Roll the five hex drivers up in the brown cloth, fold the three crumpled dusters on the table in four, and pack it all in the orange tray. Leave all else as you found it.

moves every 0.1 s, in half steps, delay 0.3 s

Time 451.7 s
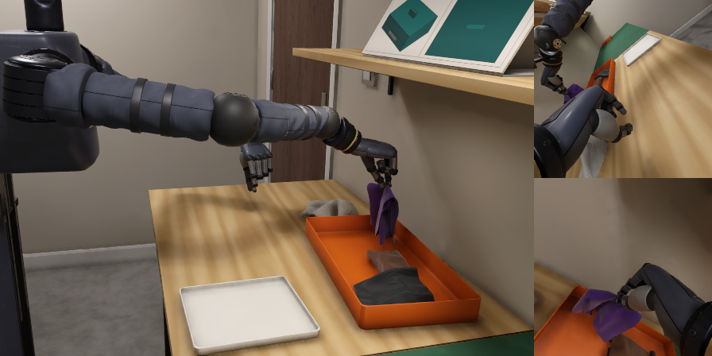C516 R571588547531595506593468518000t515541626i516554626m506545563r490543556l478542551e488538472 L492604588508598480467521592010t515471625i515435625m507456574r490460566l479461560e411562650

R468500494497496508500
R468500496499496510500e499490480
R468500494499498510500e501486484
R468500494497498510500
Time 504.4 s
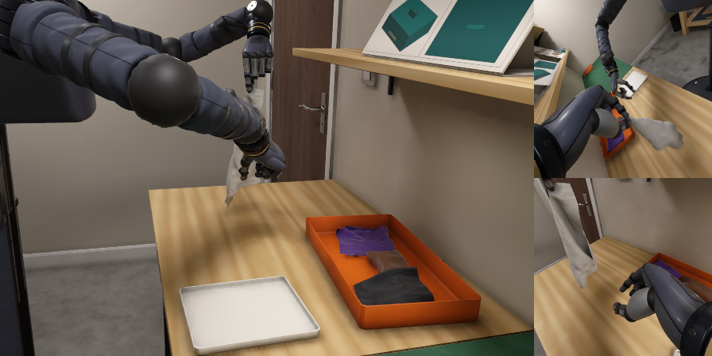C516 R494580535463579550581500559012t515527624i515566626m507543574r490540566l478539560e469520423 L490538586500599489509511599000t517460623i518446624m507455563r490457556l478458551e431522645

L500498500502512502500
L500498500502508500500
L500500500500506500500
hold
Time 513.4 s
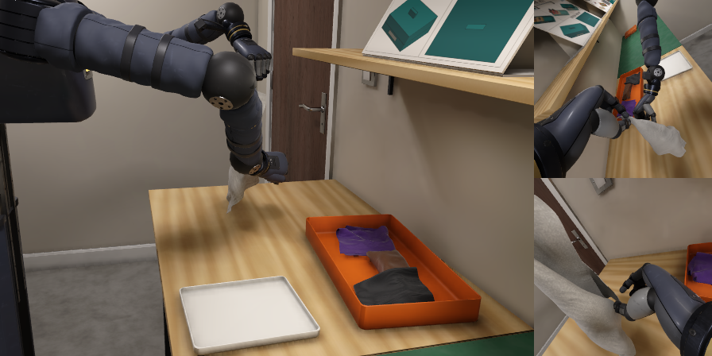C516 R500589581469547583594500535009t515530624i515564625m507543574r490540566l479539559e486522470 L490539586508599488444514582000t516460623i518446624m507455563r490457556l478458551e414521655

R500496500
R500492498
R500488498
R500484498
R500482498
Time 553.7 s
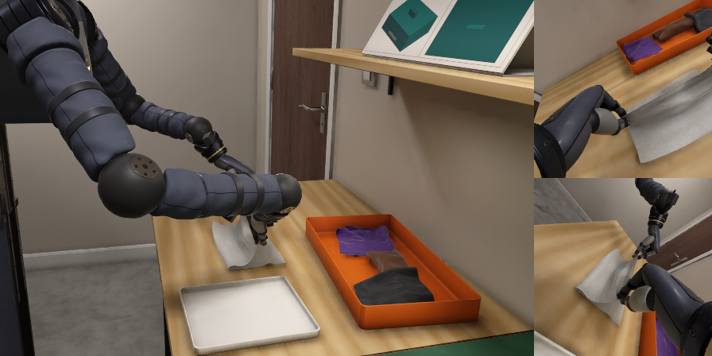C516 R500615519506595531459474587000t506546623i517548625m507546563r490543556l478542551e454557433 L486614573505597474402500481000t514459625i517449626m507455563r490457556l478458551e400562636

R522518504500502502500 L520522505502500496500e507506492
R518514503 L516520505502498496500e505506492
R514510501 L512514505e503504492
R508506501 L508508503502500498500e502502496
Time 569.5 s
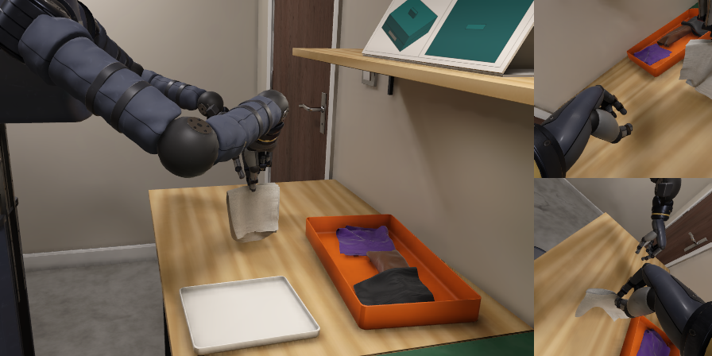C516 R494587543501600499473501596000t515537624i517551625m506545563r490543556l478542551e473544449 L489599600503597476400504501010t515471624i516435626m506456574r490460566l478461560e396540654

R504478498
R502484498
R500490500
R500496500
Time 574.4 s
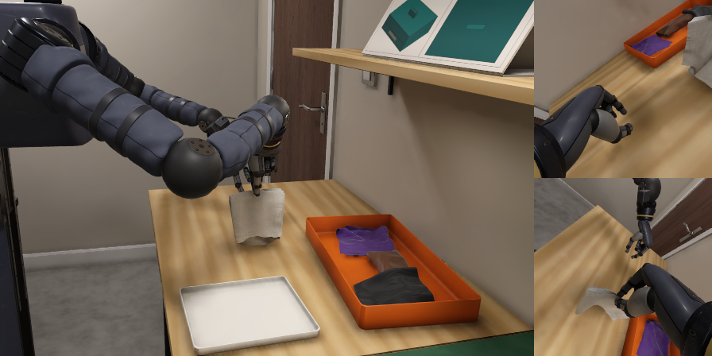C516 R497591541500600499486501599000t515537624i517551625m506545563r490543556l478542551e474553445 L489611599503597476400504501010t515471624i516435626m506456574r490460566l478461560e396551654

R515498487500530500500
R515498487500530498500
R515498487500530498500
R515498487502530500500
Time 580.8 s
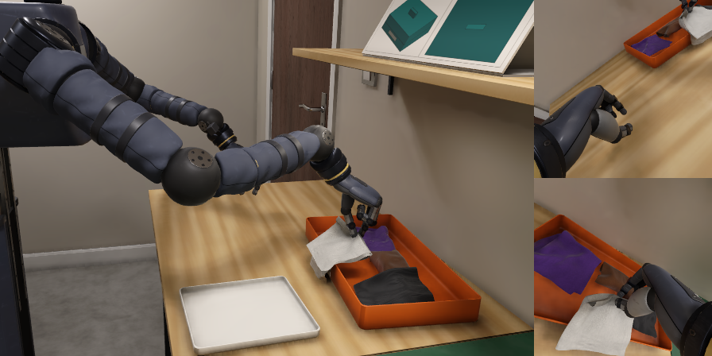C516 R553605512500600500600500504000t515537624i517551625m506545563r490543556l478542551e473558452 L489611599503597476400504501010t515471624i516435626m506456574r490460566l478461560e396551654

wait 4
R502500498
R504502500
R510504501500502498500
R514508503
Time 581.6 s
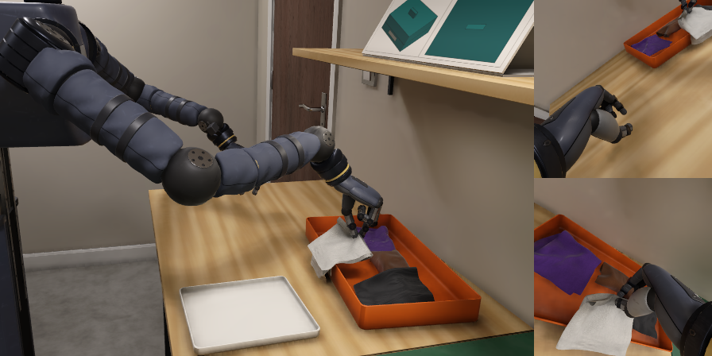C516 R553605512500600500600500504000t515537624i517551625m506545563r490543556l478542551e473558452 L489611599503597476400504501010t515471624i516435626m506456574r490460566l478461560e396551654

R518512501500500498500
R522512502
R524512502500500498500
R522512504
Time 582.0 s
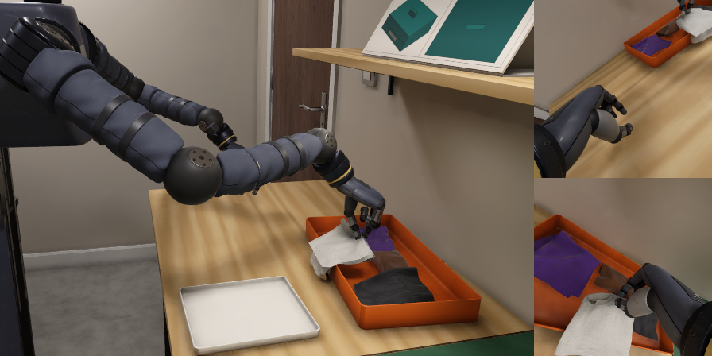C516 R556606512501600500600499503000t515537624i517551625m506545563r490543556l478542551e473558454 L489611599503597476400504501010t515471624i516435626m506456574r490460566l478461560e396551654

R522514502500500496500
R524514502
R524512502
R524510502500500498500
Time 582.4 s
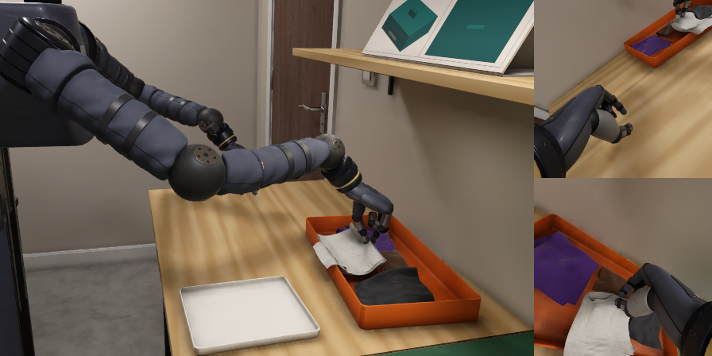C516 R560609513502600500600498503000t515537624i517551625m506545563r490543556l478542551e475558458 L489611599503597476400504501010t515471624i516435626m506456574r490460566l478461560e396551654

R524510504500500496500
R524510502
R524508504500500496500
R524508502500500496500
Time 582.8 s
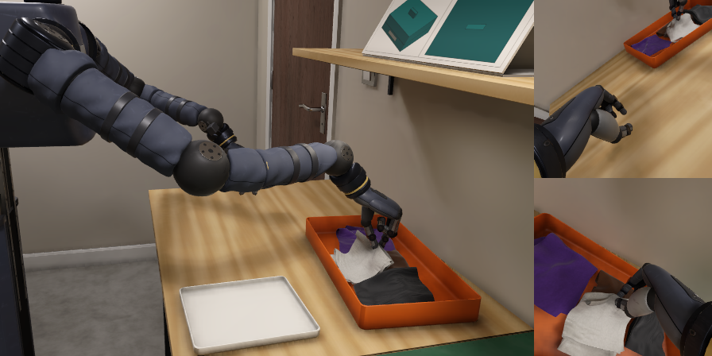C516 R566612513503600500600497503000t515537624i517551625m506545563r490543556l478542551e476557463 L489611599503597476400504501010t515471624i516435626m506456574r490460566l478461560e396551654

R526506504500500496500
R526504504500500496500
R522502504500500496500
R518504501498500496500
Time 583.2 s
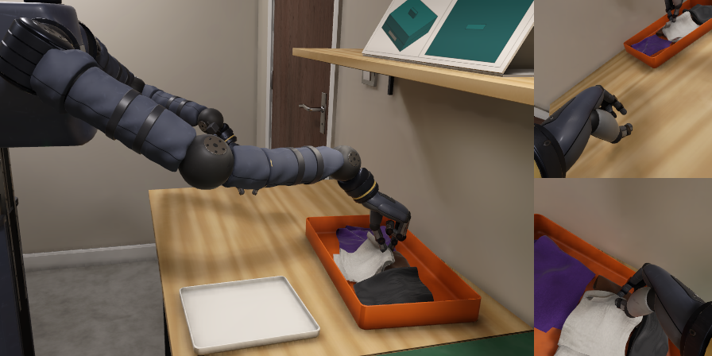C516 R571614514506600500600494503000t515537624i517552625m506545563r490543556l478542551e477555469 L489611599503597476400504501010t515471624i516435626m506456574r490460566l478461560e396551654

R514502501
R508500501500500498500
hold
hold
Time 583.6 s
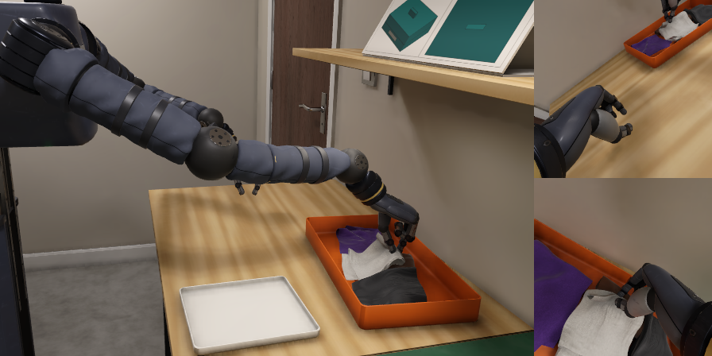C516 R576614515508600500600492504000t515537624i517552625m506545563r490543556l478542551e479553475 L489611599503597476400504501010t515471624i516435626m506456574r490460566l478461560e396551654

hold
hold
R496502500
R494502500
R490502499
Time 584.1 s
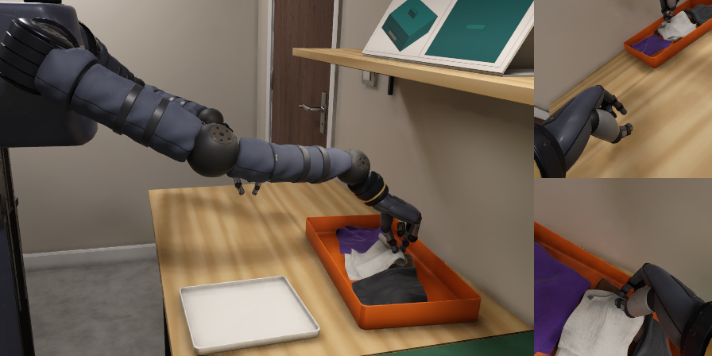C516 R576614515509600500600491504000t515537624i517551625m506545563r490543556l478542551e479553475 L489611599503597476400504501010t515471624i516435626m506456574r490460566l478461560e396551654

R488502497
R490502497
R492502497
hold
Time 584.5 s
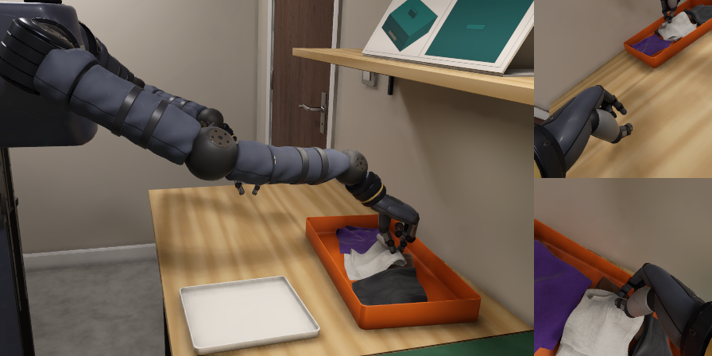C516 R574615515509600500600491504000t515537624i517551625m506545563r490543556l478542551e478554472 L489611599503597476400504501010t515471624i516435626m506456574r490460566l478461560e396551654

hold
hold
hold
Rt502518494i503485493
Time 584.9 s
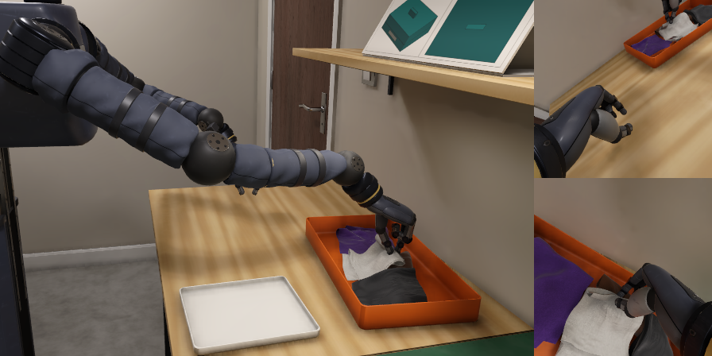C516 R574615514509600500600491504000t515537624i517552625m506545563r490543556l478542551e477555471 L489611599503597476400504501010t515471624i516435626m506456574r490460566l478461560e396551654

R498500500t501507497i501497497m500500503r500498504l501498502
Rt500494500i499511500m500497507r500496506l500499504
Rt500489500i498515500m500500508r500498505l500498505
R500500500t500487501i498515501m500499507r500500503l500499504
Rt500492501i499508501m500500505r500500502l500500502
Rt500498500i499502500m500500502r500500502l501500502
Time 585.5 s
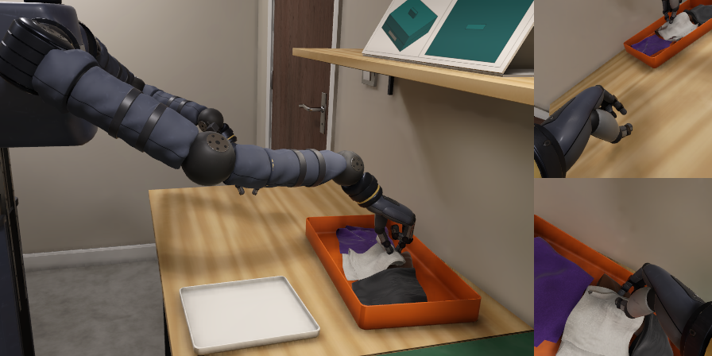C516 R573615514509600500600491504003t515533624i516560625m506543569r490540561l478540555e477555471 L489611599503597476400504501010t515471624i516435626m506456574r490460566l478461560e396551654

Rm500500501r500500502
Rr500500502l500500502
R498500500r500500502l500500502
R496500500
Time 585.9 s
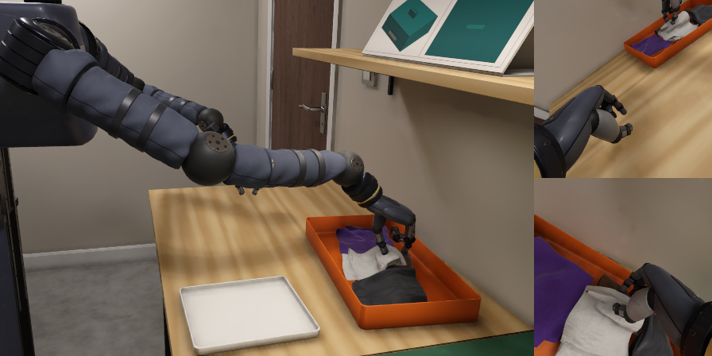C516 R573615514509600500600491503014t515526624i515568625m506544574r490540564l479539558e477555471 L489611599503597476400504501010t515471624i516435626m506456574r490460566l478461560e396551654

R496502500
R496500500
R496500500
R498500498
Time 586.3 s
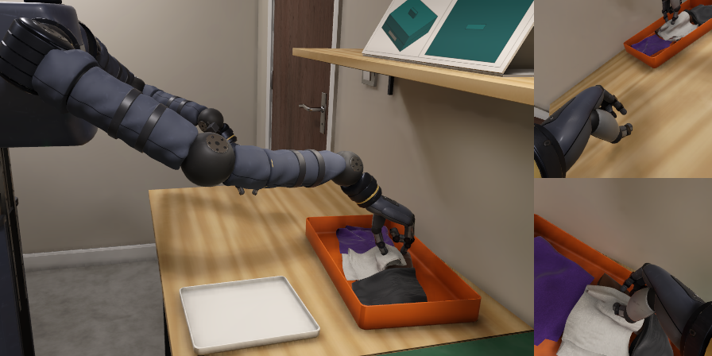C516 R573615514509600500600491503014t515527624i515568625m506543574r490540566l478539560e477556470 L489611599503597476400504501010t515471624i516435626m506456574r490460566l478461560e396551654

Rt500503500i501496500
Rt501509498i502491498m500500497r500500498l501500498
Rt501514496i502486496r500500497
Rt501510498i501491498m500500497l501500497
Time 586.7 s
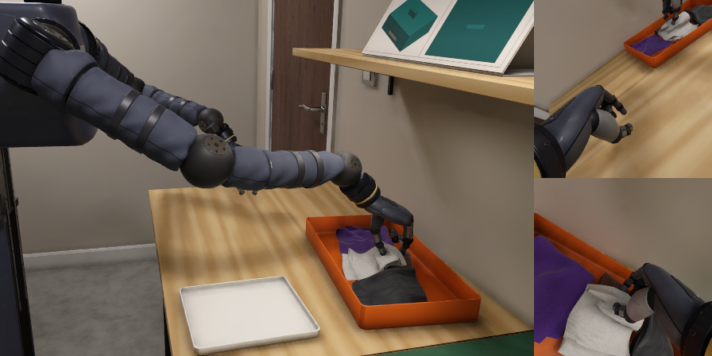C516 R572615514509600500600491504013t515527624i515567625m506543574r490540566l478539560e477556469 L489611599503597476400504501010t515471624i516435626m506456574r490460566l478461560e396551654

Rt500502500i500499500m500500497r500500497
Rt499497502i499503502m500500497r500500497l500500498
Rm500500497r500500497l500500498
Rt499497501i499502501r500501498
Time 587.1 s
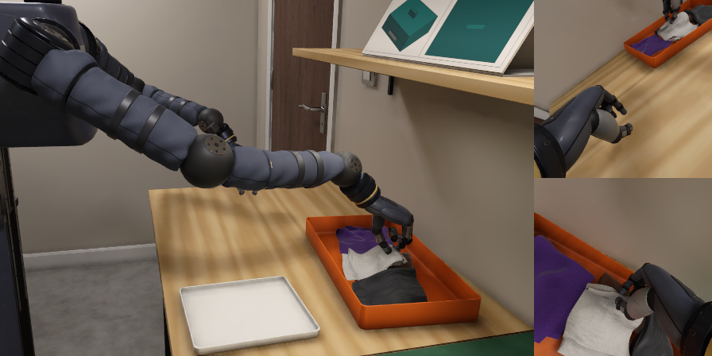C516 R572615514509600500600491504000t516538622i517557623m507543570r490540563l479539557e477556469 L489611599503597476400504501010t515471624i516435626m506456574r490460566l478461560e396551654

Rt500499501l500501499
Rt500499501m500500501r500501501l500501500
R500496500t500499501m500500502l500500501
R500492500m500500503r500500503l500499502
R502484500500500498500
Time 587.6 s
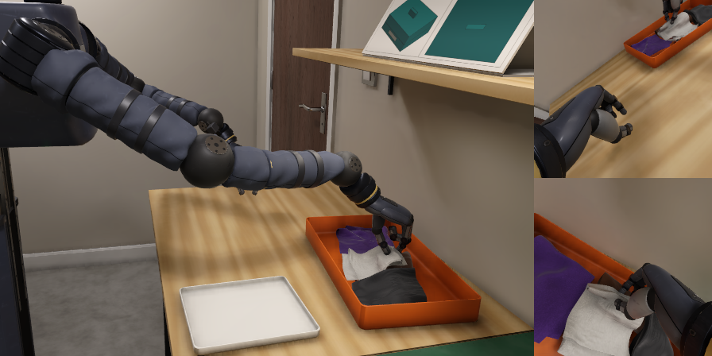C516 R572615514509600500600491504002t515534624i516559624m507543567r490541560l479540554e477556469 L489611599503597476400504501010t515471624i516435626m506456574r490460566l478461560e396551654

R502476500500500496500m500500502l500500502e503492486
R500470500500500494500i500501501m500500502r500500501e504492478
R494466498500500494500t500493500i499508501m500500502r499500502l500500502
R486464495500500496500m499500502
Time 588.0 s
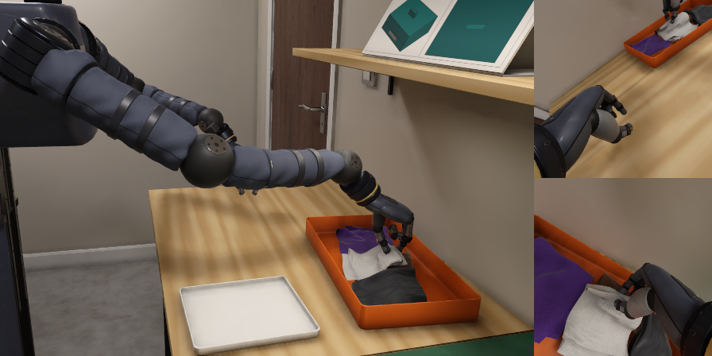C516 R573613514510600500599490503003t515533624i516560625m507543570r491541563l478539556e477555468 L489611599503597476400504501010t515471624i516435626m506456574r490460566l478461560e396551654

R480464495500500496500m499500502r500500502
R476464494500500496500i500502500l501500501
R476464494500500496500m500500501
R474468492500500496500
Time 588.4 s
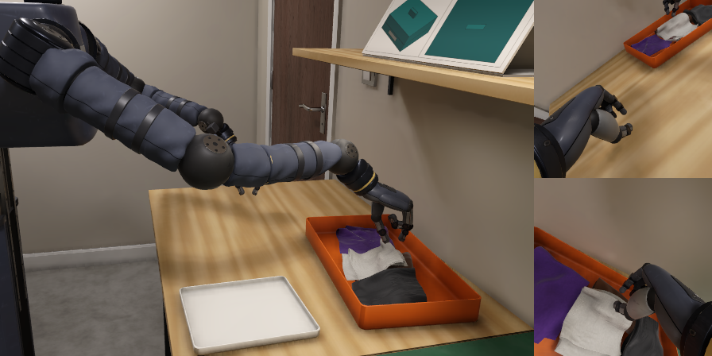C516 R571606514514599500599486503012t515528624i515566626m506543573r490541565l478539559e477555461 L489611599503597476400504501010t515471624i516435626m506456574r490460566l478461560e396551654

R472470492
R473474488
R471476486
R467480484500500502500
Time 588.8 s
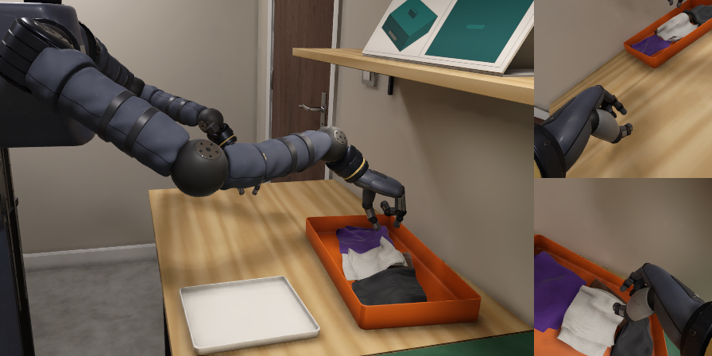C516 R566598512517599501598483503014t515527624i515567626m506543574r490541566l479539559e475556454 L489611599503597476400504501010t515471624i516435626m506456574r490460566l478461560e396551654

R465480482
R467482482500500502500
R467482484
R465482484500500504500
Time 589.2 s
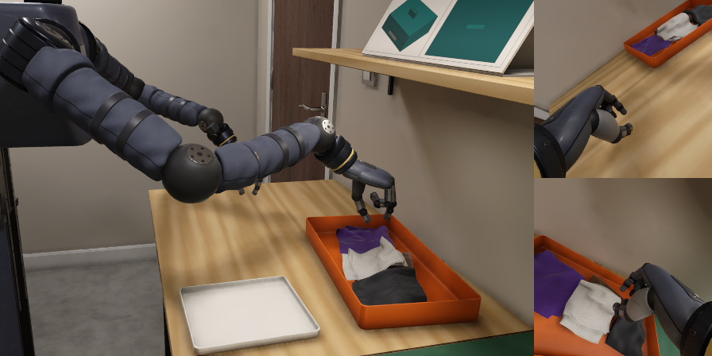C516 R559593509517599501599483503014t515527624i515567626m506543574r490541566l479539559e472556447 L489611599503597476400504501010t515471624i516435626m506456574r490460566l478461560e396551654

R465482482e490490467
R467482482
R471482484500500502500
R475486486
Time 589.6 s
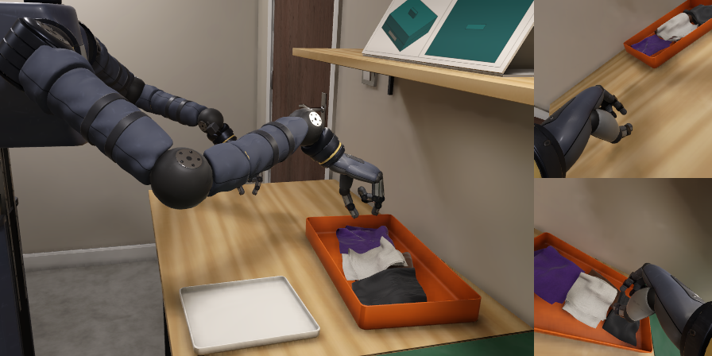C516 R552589505515599501599485503014t515527624i515567626m506543574r490541566l479539559e470555440 L489611599503597476400504501010t515471624i516435626m506456574r490460566l478461560e396551654

R479490490
R486494493
R492496495
hold
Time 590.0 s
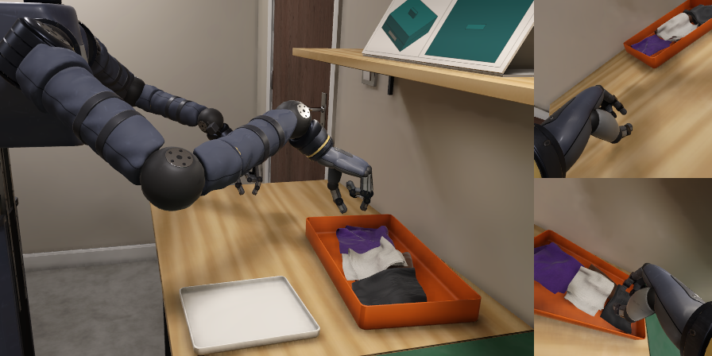C516 R546586502515599500599485503014t515527624i515567626m506543574r490541566l479539559e468554435 L489611599503597476400504501010t515471624i516435626m506456574r490460566l478461560e396551654

hold
R500498500t500499500
R498498498t500491500i500509500 L500498500t500509500i499492499
R496498498t500482500i500517500 L500496502t500517500i499483499
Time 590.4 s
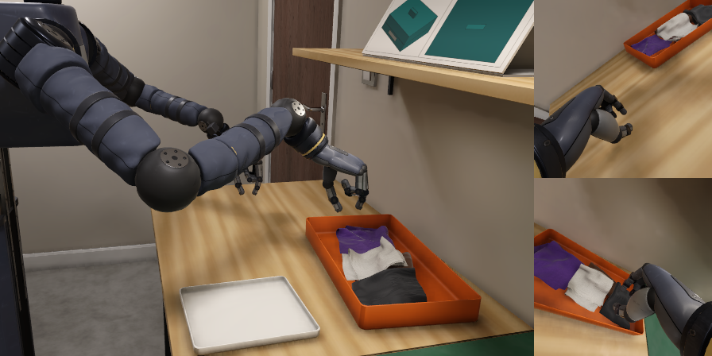C516 R544585501514599500599486503014t515527624i515567626m506543574r490541566l479539559e467554434 L489611599503597476400504501010t515471624i516435626m506456574r490460566l478461560e396551654

R490500493500498502500t500476500i500524500 L500492502t500524500i500476500
R487498491t500473500i500526499 L498490502t500526500i500474500
R481496487500496502500t500477499i500522498 L498488504502502500500t500524499i500478499
R477496484500496502500 L498484506t500518498i500484498
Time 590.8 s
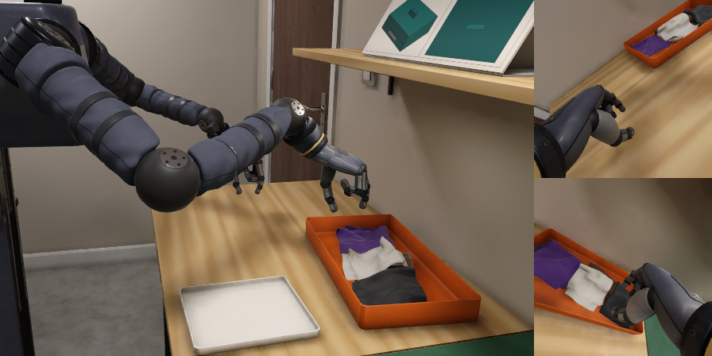C516 R543585500514599500599486504038t515511625i515584626m506543574r490541566l479539559e467554433 L489610600503597476400504501033t515486625i515419626m506456574r490460566l478461560e396551654

R475496480500496502500 L498482506
R473496478500494502500 L498480504502500500500
R471496478500494502500 L498480504
R471496480500496502500 L498480506502502500500
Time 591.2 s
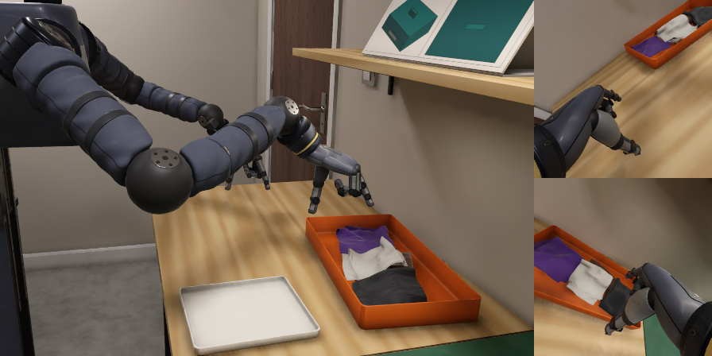C516 R539584497513599501599487506071t515488623i515606624m506543574r490541566l479539559e464553428 L489607601503597477400504502071t515511623i515395624m506456574r490460566l478461560e395549656

R471496480500496502500 L498480506
R473496480500494502500 L498478506502502500500
R473496478500494502500 L498478506504500500500
R471496478500496502500 L498480506
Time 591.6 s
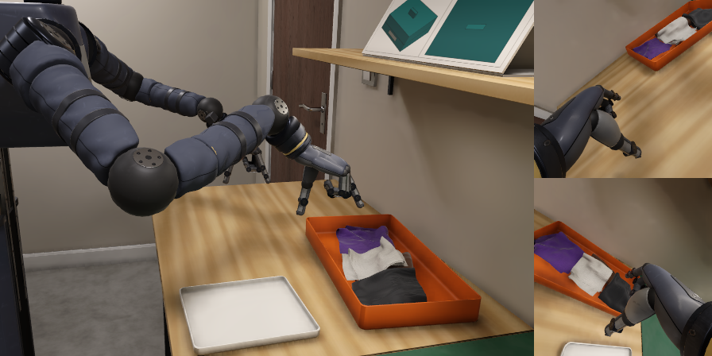C516 R533583492511599501599489510072t515488623i515606624m506543574r490541566l479539559e460551422 L488603602503598478400504503072t515512623i515395624m506456574r490460566l478461560e395546657

R471496478500496502500e482478471 L498480504502502498500
R471498480500494504500 L498480506502502500500
R473496480 L497480508502502500500
R473496480500496502500 L498480506502500500500
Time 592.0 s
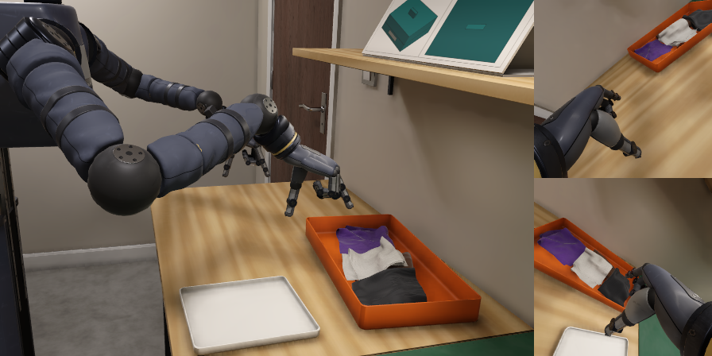C516 R527583488510599501599490514072t515488623i515606624m506543574r490541566l479539559e455548415 L488598603503598480400504504072t515512623i515395624m506456574r490460566l478461560e394544658

R471496478500494502500 L498482504502500500500
R471496478500494502500 L498480504502502500500
R471496478500496502500 L498480506502502500500
R473494480500496502500 L498480506504500500500
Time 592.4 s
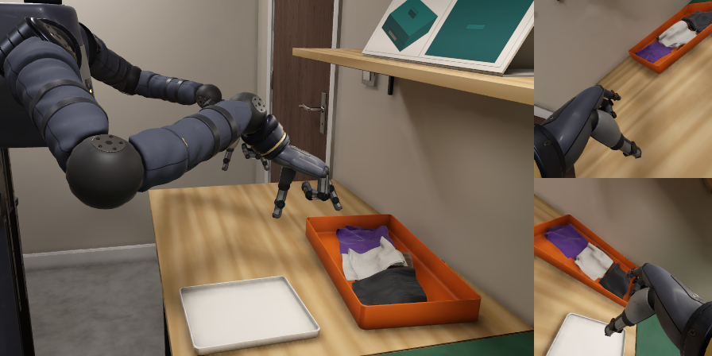C516 R521582483509600501598491518072t515488623i515606624m506543574r490541566l479539559e451544409 L487594604503598482400504504072t515512623i515395624m506456574r490460566l478461560e394542659

R473496480500494504500 L498480506
R473496480500494504500 L498480506502502500500
R473496480500496502500 L498482506
R475496482500496502500 L498484504502502500500
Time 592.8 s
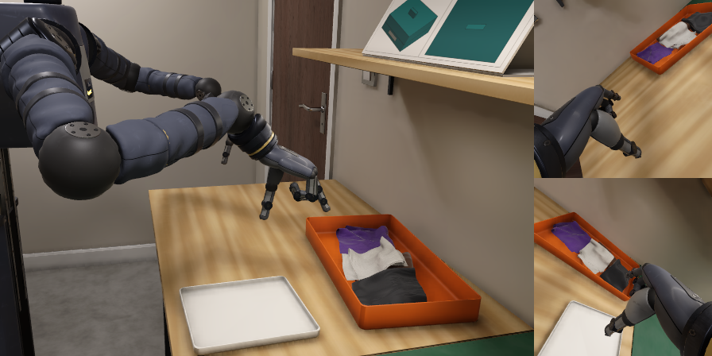C516 R515581479507600501597493521072t515488623i515606624m506543574r490541566l479539559e445539404 L487590606503599484400503505072t515512623i515395624m506456574r490460566l478461560e393540659

R481498485 L498486504
R485498489500498500500 L498488504502500500500
R490498493500498500500
R494498496 L500496502
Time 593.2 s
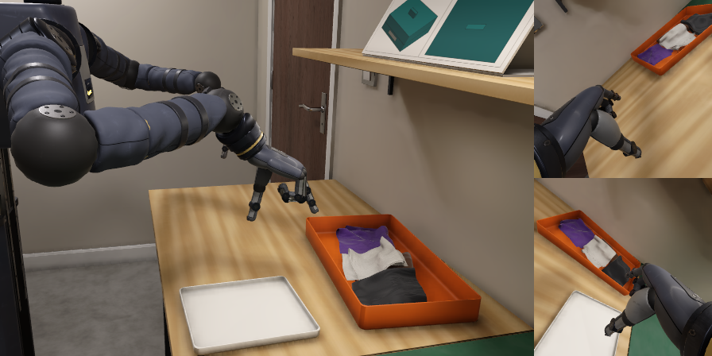C516 R510580475506600501597494524072t515488623i515606624m506543574r490541566l479539559e440533399 L486586607502599485400503506072t515512623i515395624m506456574r490460566l478461560e393538660

hold
L500498500
hold
hold
